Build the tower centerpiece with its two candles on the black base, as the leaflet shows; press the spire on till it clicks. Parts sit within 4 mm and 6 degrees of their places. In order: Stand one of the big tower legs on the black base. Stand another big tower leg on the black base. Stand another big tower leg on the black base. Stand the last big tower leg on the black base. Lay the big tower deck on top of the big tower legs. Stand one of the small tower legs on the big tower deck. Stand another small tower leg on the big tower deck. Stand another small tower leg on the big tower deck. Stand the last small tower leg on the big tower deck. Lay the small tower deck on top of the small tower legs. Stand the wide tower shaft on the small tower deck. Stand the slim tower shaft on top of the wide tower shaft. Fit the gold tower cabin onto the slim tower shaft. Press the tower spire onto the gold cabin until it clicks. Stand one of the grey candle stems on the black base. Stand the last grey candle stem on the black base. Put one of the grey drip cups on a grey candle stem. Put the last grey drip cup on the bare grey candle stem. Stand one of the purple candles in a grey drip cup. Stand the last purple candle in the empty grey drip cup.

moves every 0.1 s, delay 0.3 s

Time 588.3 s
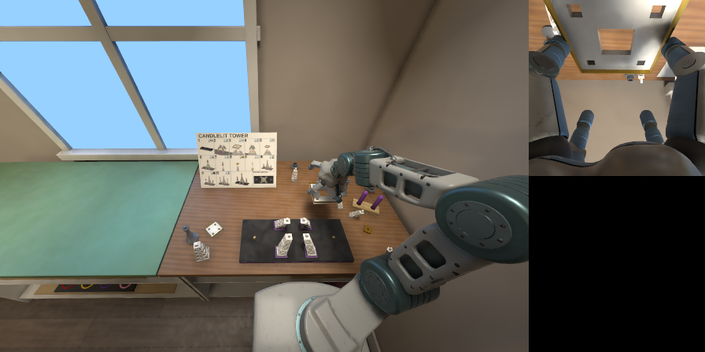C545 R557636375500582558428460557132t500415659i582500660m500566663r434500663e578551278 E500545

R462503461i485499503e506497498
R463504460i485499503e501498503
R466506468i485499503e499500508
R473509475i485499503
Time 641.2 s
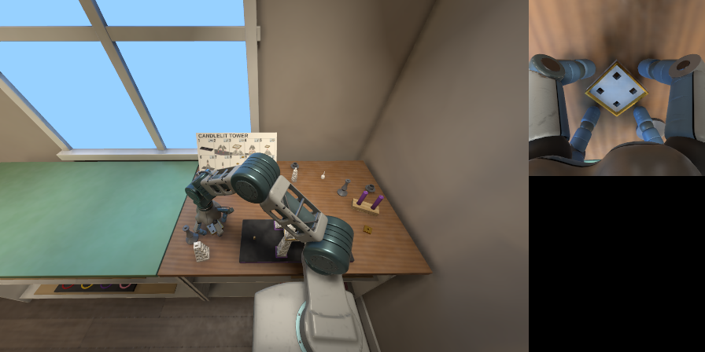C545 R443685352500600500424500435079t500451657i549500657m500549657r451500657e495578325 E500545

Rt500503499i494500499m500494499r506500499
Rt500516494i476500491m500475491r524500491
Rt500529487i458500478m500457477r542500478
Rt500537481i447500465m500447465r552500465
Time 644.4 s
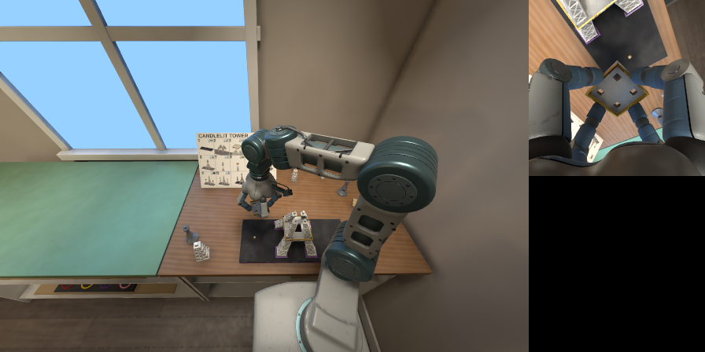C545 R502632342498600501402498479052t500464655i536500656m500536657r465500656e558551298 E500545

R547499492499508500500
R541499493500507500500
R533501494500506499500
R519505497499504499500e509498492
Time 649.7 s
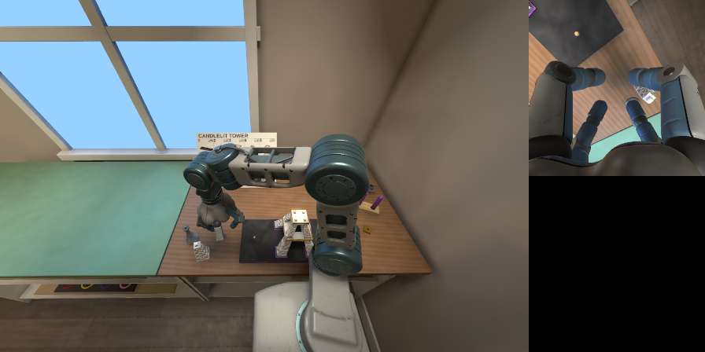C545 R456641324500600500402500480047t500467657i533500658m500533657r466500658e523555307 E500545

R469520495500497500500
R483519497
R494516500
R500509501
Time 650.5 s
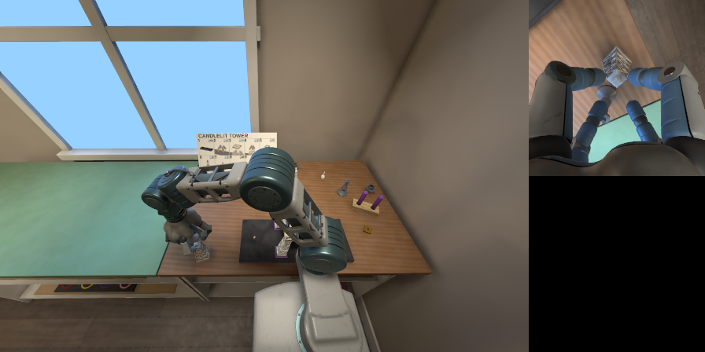C545 R437653321501600500403500476047t500467657i533500658m500533658r466500658e503562308 E500545

R500509500500499500500
R500517500e497509502
R501522500e496509502
R501523500
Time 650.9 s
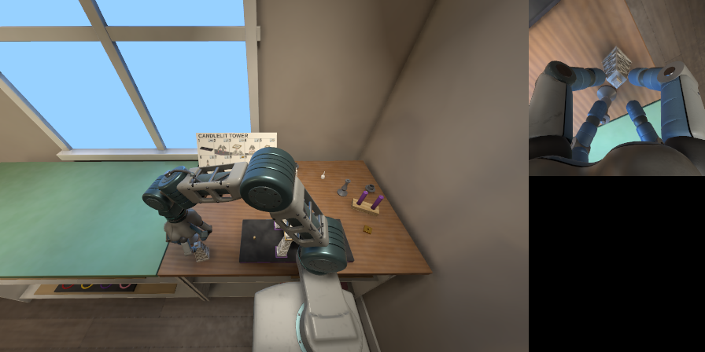C545 R437655321500600500403500475047t500467657i533500658m500533658r466500658e502563308 E500545

R500521500
R500516500
R501508500
hold
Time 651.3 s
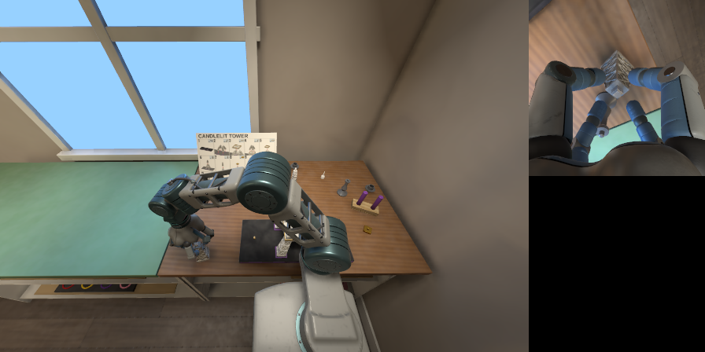C545 R437663321500600500403500475047t500467657i533500658m500533658r466500658e500566309 E500545

R500501500
R500500500t500505500i494500500m500494500r506500500
Rt500511500i488500500m500488500r512500500
Rt500511500i488500500m500488500r512500500
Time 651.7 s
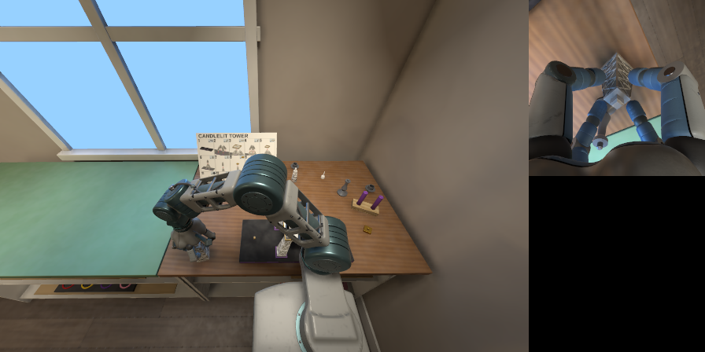C545 R437667321500600500403500475047t500467657i533500658m500533658r466500658e499567309 E500545

Rt500503499i494500498m500494498r506500498
Rt500515493i476500488m500476488r524500488
R500500500t500506498i490500496m500490496r510500496
Rt500518491i472500484m500472484r528500484
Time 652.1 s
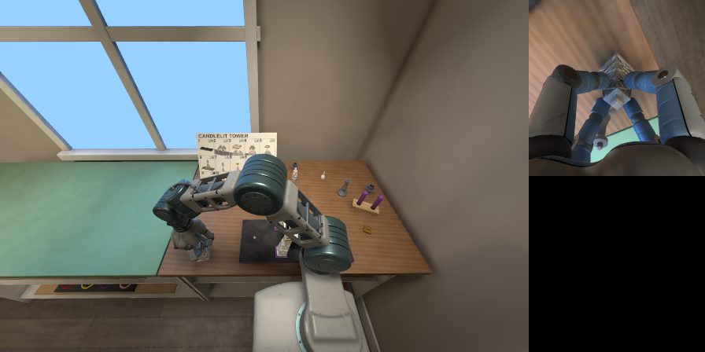C545 R437667321500600500403500475027t500477657i523500658m500523658r477500658e499567309 E500545

Rt500530481i456500466m500457466r544500466
R500499500t500534476i452500458m500452458r549500458
R500496500t500533477r548500458
R500492500
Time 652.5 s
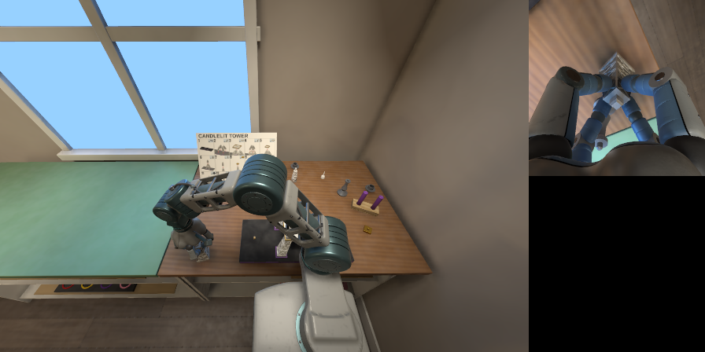C545 R437667321500600500403500475022t500479656i520500656m500520656r480500656e499567309 E500545

R500487500t500532478
R500485500
R500490500
hold
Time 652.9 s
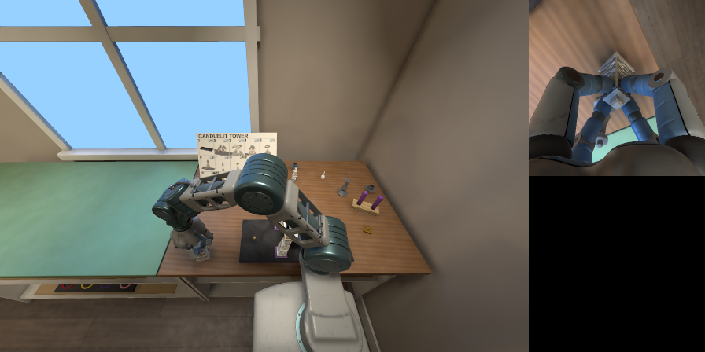C545 R437665321500600500403500475020t500480655i520500656m500519656r480500656e500566309 E500545

hold
R502489500
R506479500500501500500
R517472503500502500500
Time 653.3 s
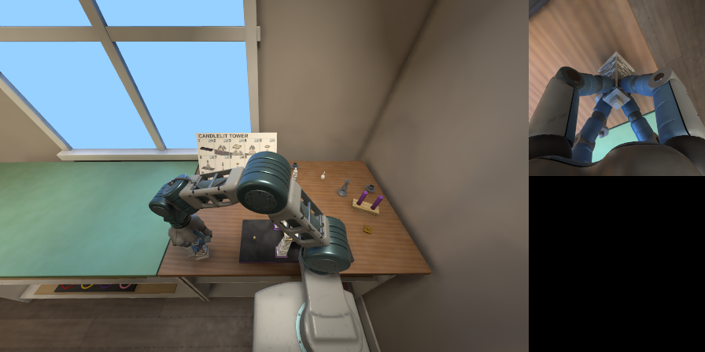C545 R437661321500600500403500475020t500480655i520500656m500519656r480500656e501565309 E500545

R529471505500503500500
R538470506500503500500
R542470507500503500500
R543470507500503500500
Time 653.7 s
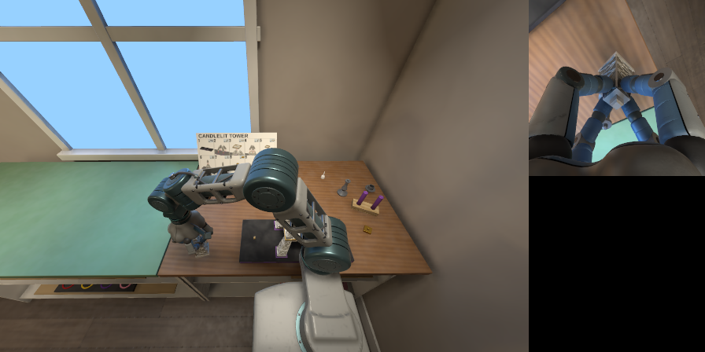C545 R444651322500600500403500477020t500480655i520500656m500519656r480500656e510560308 E500545

R544471507500503499500
R545471508500504499500
R544472508500504499500
R545472508499503499500
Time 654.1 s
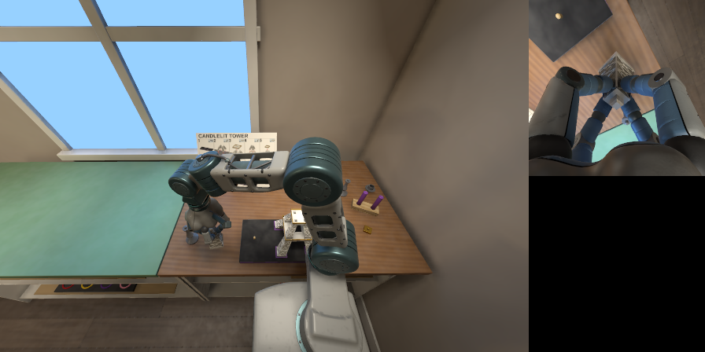C545 R462638325499600500402499482020t500480655i520500656m500519656r480500656e529554306 E500545

R546473507499503499500
R546474508500503499500
R546475508500503499500
R547477508500503499500
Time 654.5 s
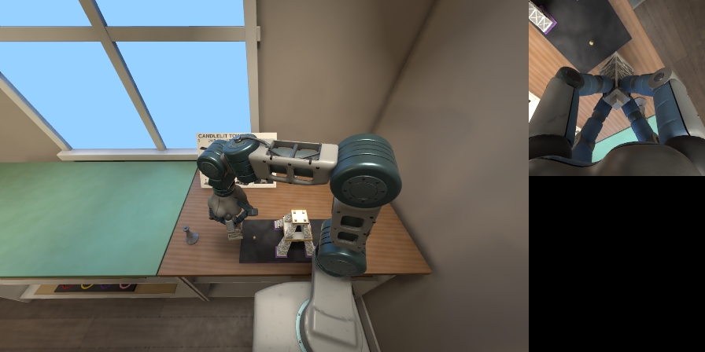C545 R481626328499600500401499487020t500480655i520500656m500519656r480500656e548551301 E500545

R548478509500504499500
R549481509500504500500
R549485508500503500500
R550491508500503499500
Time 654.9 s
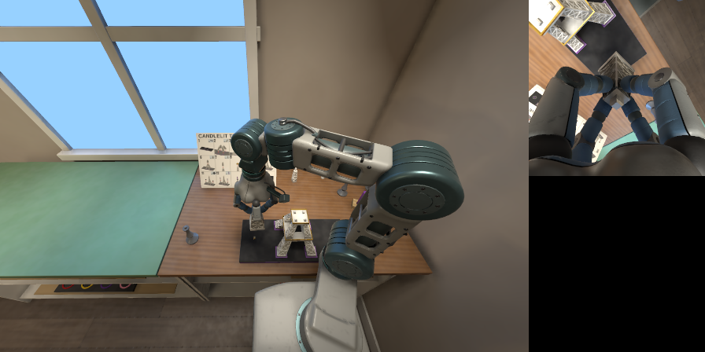C545 R499617331500600500400500491020t500480655i520500656m500519656r480500656e564551294 E500545

R547496508500503499500
R541499507499503499500
R534500506
R521504504500501500500
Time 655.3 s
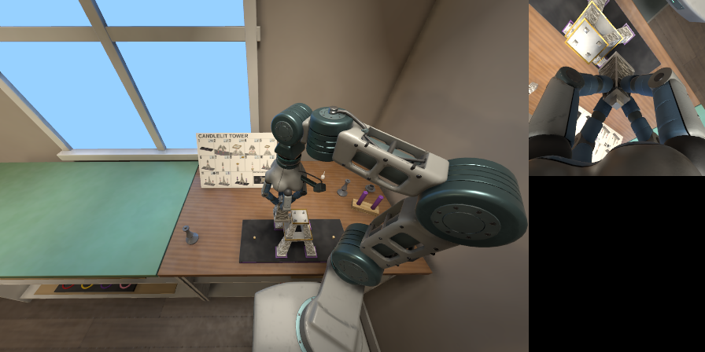C545 R522612335499600500400499496020t500480655i520500656m500519656r480500656e574552284 E500545

R509508502500501501500
R502506501
hold
R500500500
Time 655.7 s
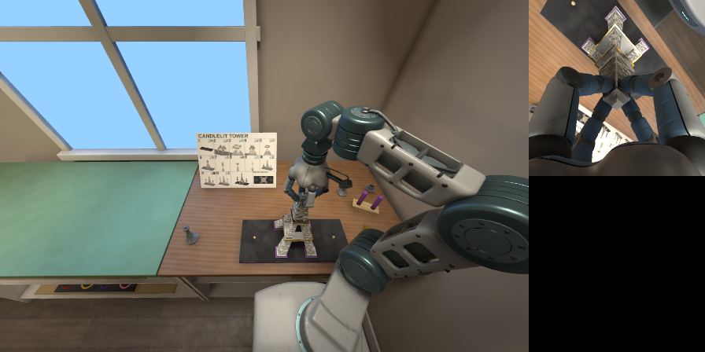C545 R532613337499600500400499498020t500480655i520500656m500519656r480500656e576552280 E500545

hold
hold
R499501500
R499502500
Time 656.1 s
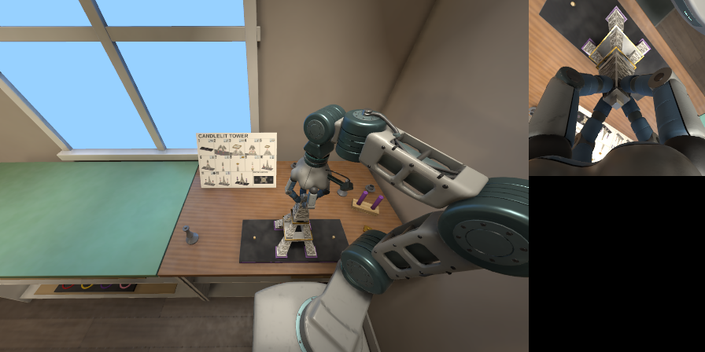C545 R533614337499600500400499499020t500480655i520500656m500519656r480500656e576552279 E500545

R500503500
R500503500
R500504500
R500504500
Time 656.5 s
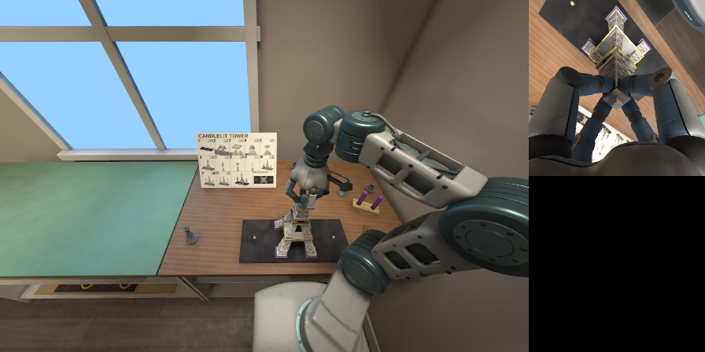C545 R532615337499600500400499499020t500480655i520500656m500519656r480500656e576552279 E500545

R500504500
R500503500
R500503500
R500503500
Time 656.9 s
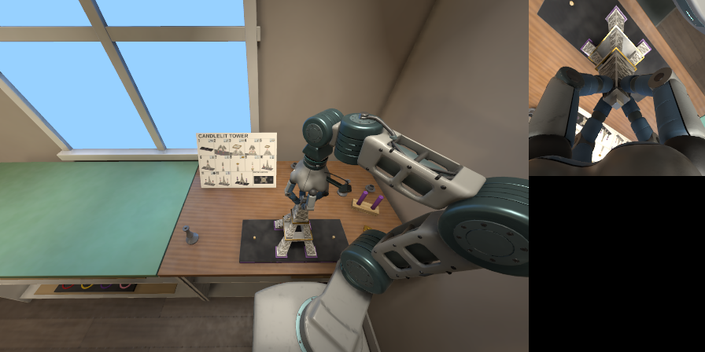C545 R532617337499600500400499499020t500480655i520500656m500519656r480500656e577552280 E500545

hold
hold
Rt500525485i461500471m500461471r539500471
Rt500509496i485500493m500485493r515500493
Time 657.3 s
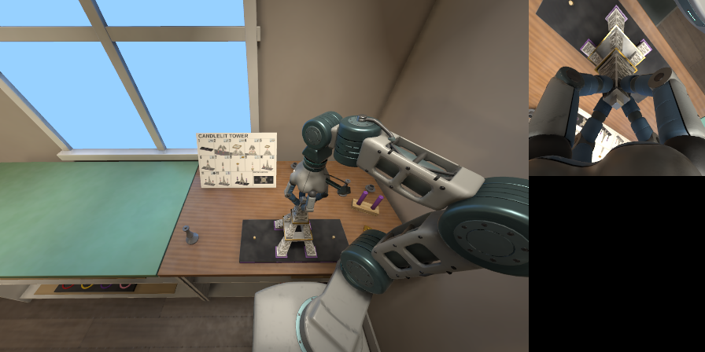C545 R532618337499600500400499499022t500479656i521500657m500520657r480500657e577552280 E500545

Rt500499500i501500500m500501500r499500500
Rt500497500i503500500m500503500r497500500
Rt500495500i505500500m500505500r495500500
Rt500493501i507500500m500508500r493500500
Rt500493501i507500500m500508500r493500500
Rt500497501m500505500
R500498500i502500501m500502501r498500501
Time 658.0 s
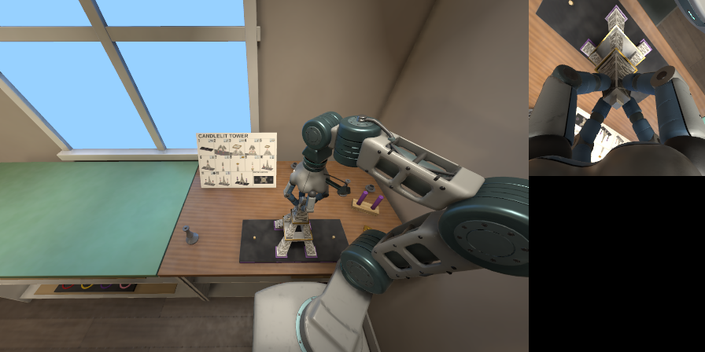C545 R532618337499600500400499499035t500472656i527500657m500526657r473500657e577552280 E500545

R500490500500500499500
R500479500
R500468504t500499500
R502465512500498500500
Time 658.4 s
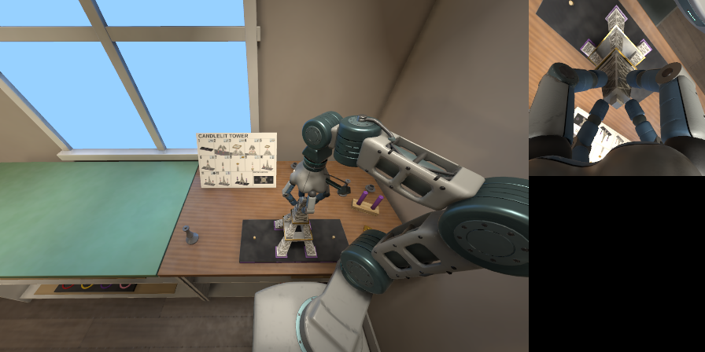C545 R532615337500600500400500499040t500471657i530500658m500530658r470500658e576552280 E500545

R504483529500496500500
R505504544500496500500
R506517551500495500500
R506521552500495500500i499500500m500499500r501500500
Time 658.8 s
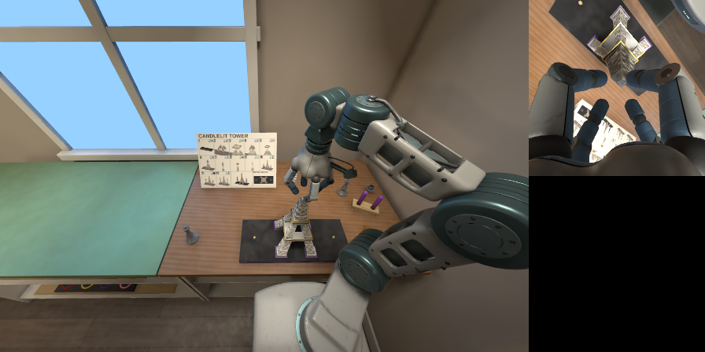C545 R533605343500600500400500496041t500470657i530500658m500530658r470500658e573552284 E500545

R506522551500495500500t500504499i492500497m500492497r508500497
R506524550501495500500t500502501i499500500m500499500r501500500e488507540
R506526550501495500500t500505498i490500496m500490496r510500496
R507526549501495500500t500499501i503500501m500503501r497500501
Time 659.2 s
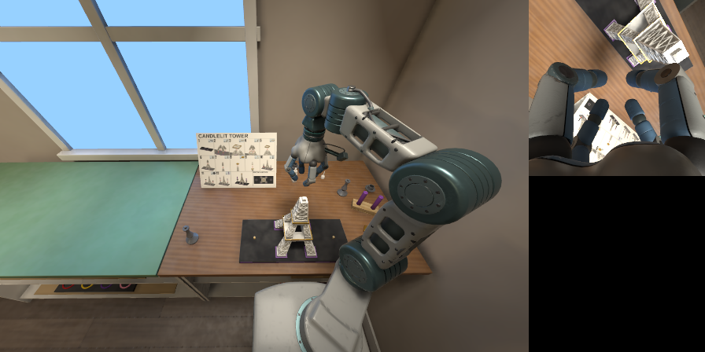C545 R536613364500600499401500489039t500470657i528500657m500528657r472500657e564551299 E500545

R505526550501495500500i503500501m500503501
R505527550502495500500t500498501
R506527549502495500500
R506528548501495500500
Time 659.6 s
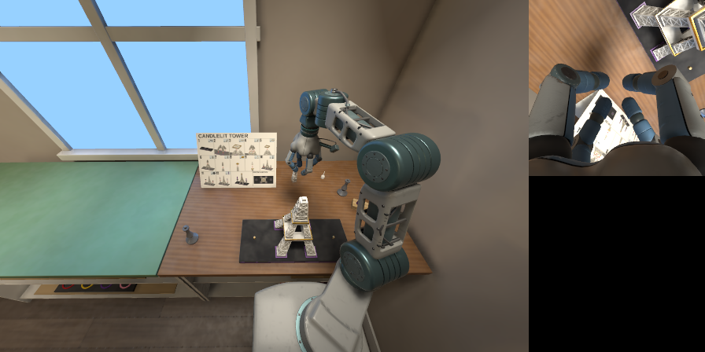C545 R539625388500600499402500480036t500472658i527500657m500527657r473500657e560556317 E500545

R505529548501495500500
R505530548501495500500
R506530545501495500500
R505531542501495500500
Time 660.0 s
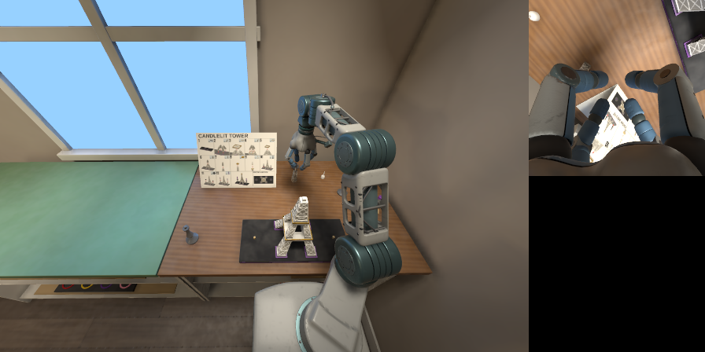C545 R541636408500600499404499473037t500472657i528500657m500528657r472500657e556566336 E500545

R504530535501496500500
R503528526501497499500
R501524515502498499500
R500519506502498500500
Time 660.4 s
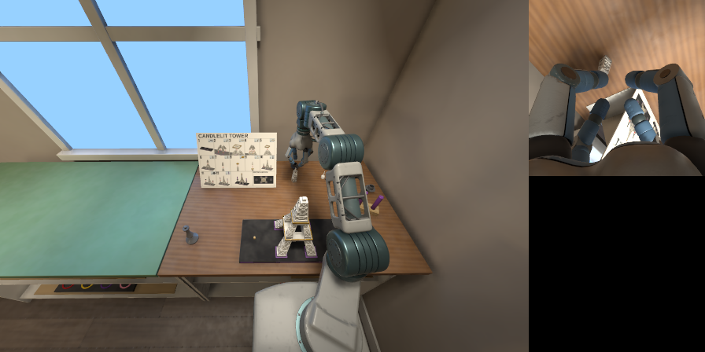C545 R543647423499600499405499467037t500472657i528500657m500528657r472500657e552580352 E500545

R500511501501499500500
hold
hold
hold
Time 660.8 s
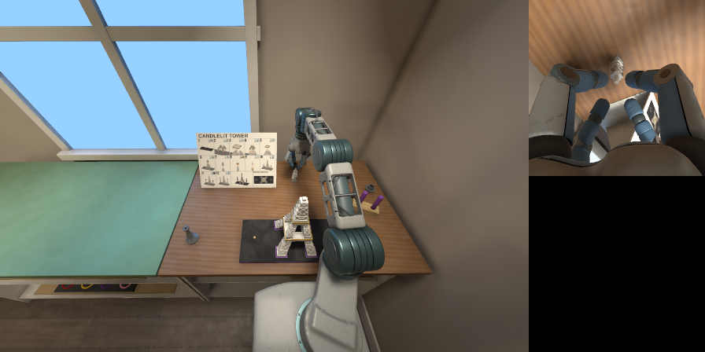C545 R543655427500600500406500465037t500472657i528500657m500528657r472500657e551585356 E500545

R501509500
R501519500
R501525500
R500525500
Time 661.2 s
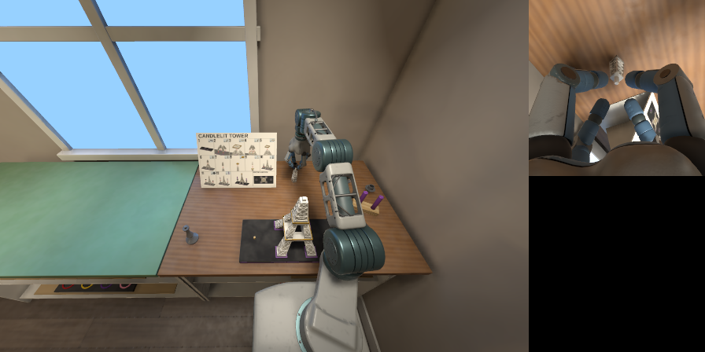C545 R543657427500600500406500465037t500472657i528500657m500528657r472500657e551585356 E500545

R499522500
R500518500e502509503
R501510500
hold
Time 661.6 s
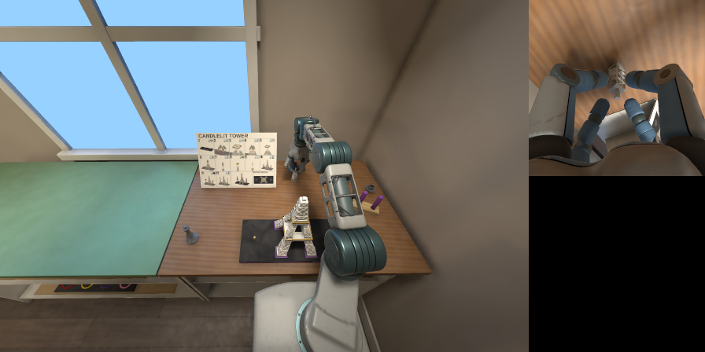C545 R543668427500600500406500465037t500472657i528500657m500528657r472500657e551588357 E500545

hold
R499500500t500506500i495500500m500494500r506500500
Rt500512500i488500500m500488500r512500500
Rt500512500m500488500r512500500
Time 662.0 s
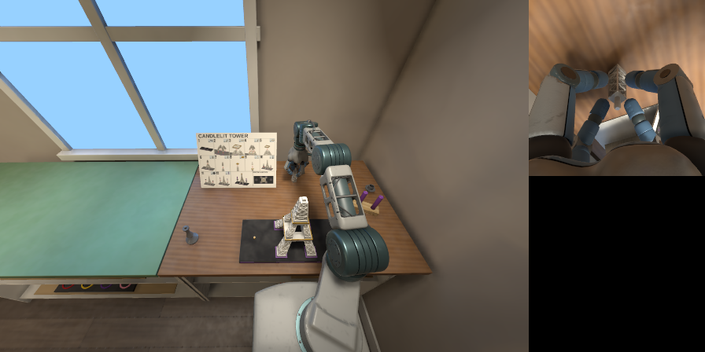C545 R544669427500600500406500465037t500472657i528500657m500528657r472500657e552590357 E500545

Rt500504499i494500498m500494498r506500498
Rt500515492i477500487m500477487r523500487
Rt500526483i462500472m500462472r538500472
R500499500t500533476i454500460m500454459r546500460
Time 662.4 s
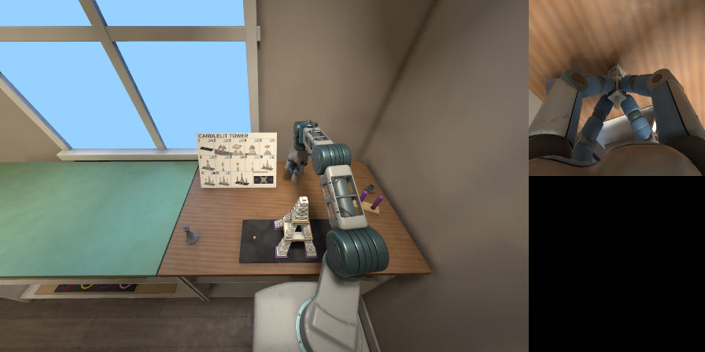C545 R543670427500600500406500465016t500482657i518500657m500518657r483500657e552590357 E500545

R500496500t500532476i455500459m500454459r545500459
R500492500i455500459
R500488499
R500486500
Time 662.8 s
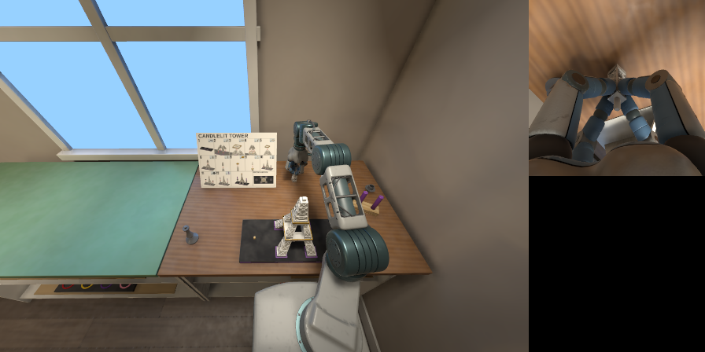C545 R543669427500600500406500465011t500485655i515500655m500515656r485500655e552590357 E500545

R500490500
R500496500
hold
hold
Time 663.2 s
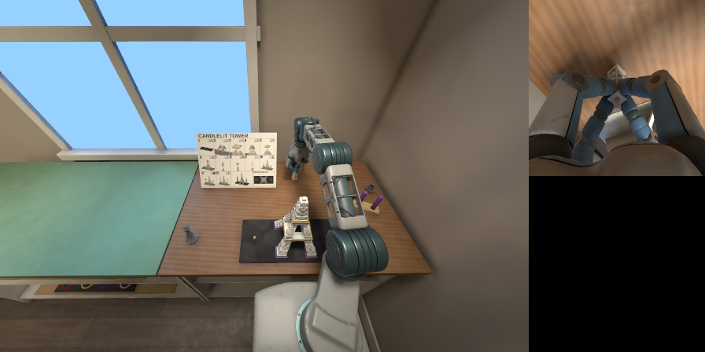C545 R544664427500600500406500465011t500485655i515500655m500515656r485500655e552588356 E500545

R499490496500501500500
R499480491500502500500
R498472479500503500500
R497470468500504500500
R495467460500504500500
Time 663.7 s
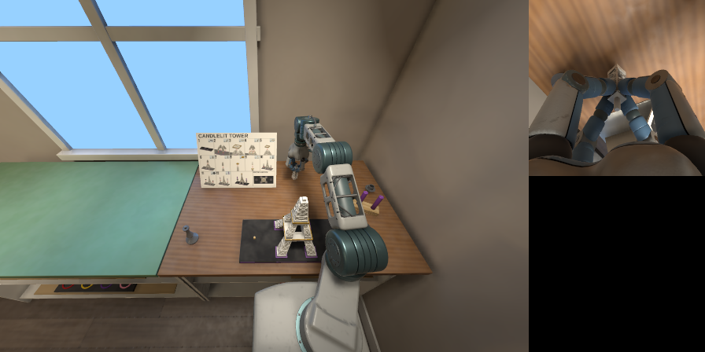C545 R543661426500600500406500466011t500485655i515500655m500515656r485500655e552585354 E500545

R495465457499504500500
R495465456499504500500
R495466456499505501500
R495466456499505501500
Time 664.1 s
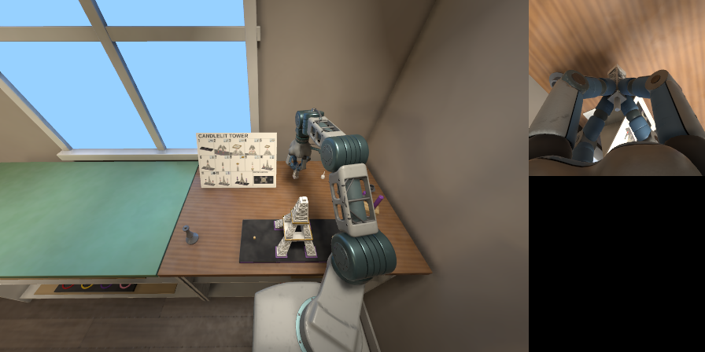C545 R541646410500600501404501472011t500485655i515500655m500515656r485500655e555570339 E500545

R495465457499504500500
R494465457499504500500
R494465457498505500500
R495465457498505500500
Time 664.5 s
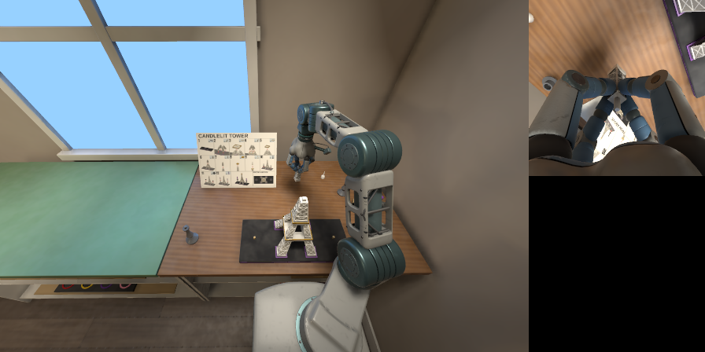C545 R539632391500600501402500479011t500485655i515500655m500515656r485500655e559558321 E500545

R495465457499504500500e512491466
R495465457499504500500
R495464457499505500500
R494464458499505500500
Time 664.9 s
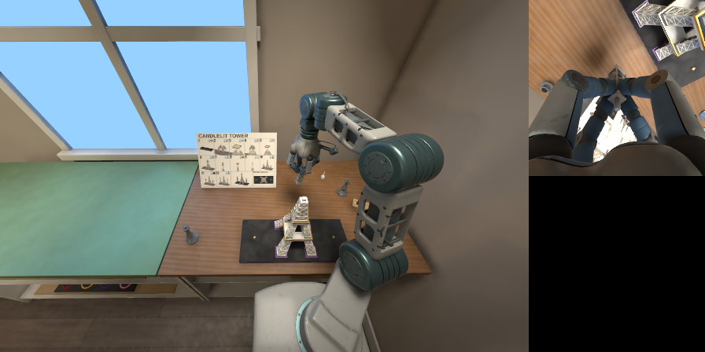C545 R537619375500600501401500485011t500485655i515500655m500515656r485500655e563553305 E500545

R494464459499504500500
R496465459499504500500
R495467460498504500500
R495473464498504500500
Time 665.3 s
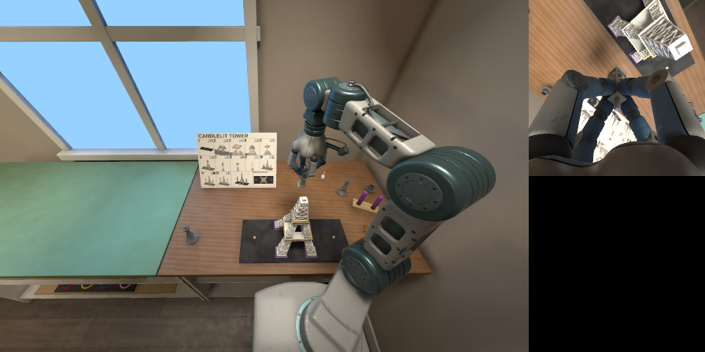C545 R535603357500600501400500491011t500485655i515500655m500515656r485500655e568551292 E500545

R496481470499503500500
R497494480499502500500
R498506490
R499507497
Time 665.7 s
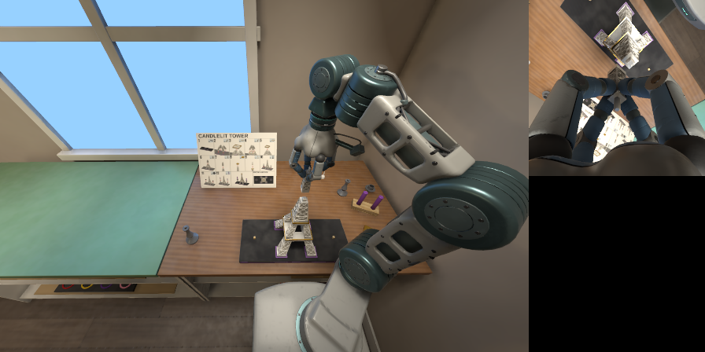C545 R533591341500600501400500497011t500485655i515500655m500515656r485500655e572551284 E500545

hold
R500500500
hold
hold
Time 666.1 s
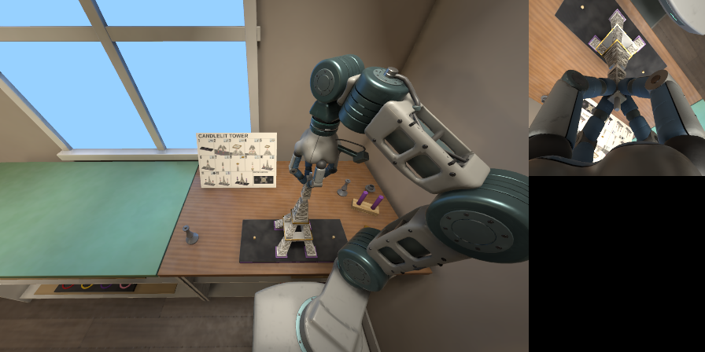C545 R533592337500600500400500498011t500485655i515500655m500515656r485500655e574552283 E500545

R500501500
R499503500
R500503500
R500503500
R500504500
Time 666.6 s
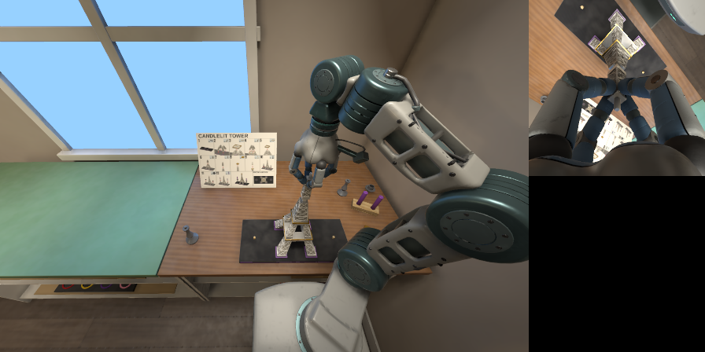C545 R533592337500600500400500498011t500485655i515500655m500515656r485500655e574552283 E500545

R500505500
R500505500
R500505500
R500505500
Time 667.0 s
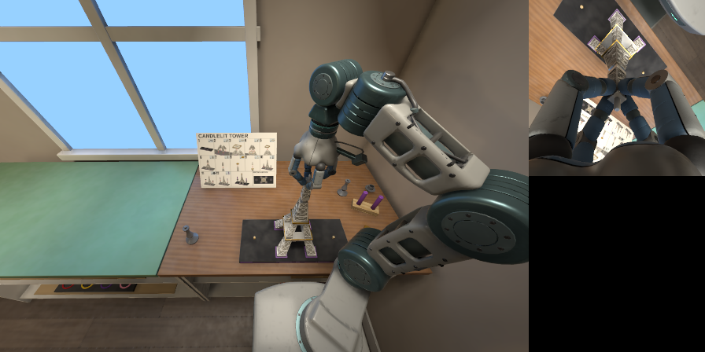C545 R533594337500600500400500498011t500485655i515500655m500515656r485500655e574552283 E500545

R500504500
hold
R500501500
hold
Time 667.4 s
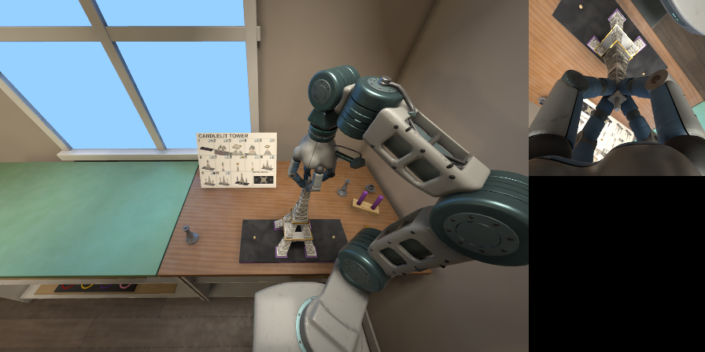C545 R532597337500600500400500498011t500485655i515500655m500515656r485500655e575552282 E500545

hold
Rt500517490i474499483m500473482r526499483
Rt500501500i500500499m500499500r500500499
Rt500498500i502500500m500502500r498500500
Rt500496500i504500500m500504500r496500500
Rt500494500i506500500m500507500r494500500
Rt500492501i508500501m500508501r492500501
Ri506500501
Ri503500501r496500501
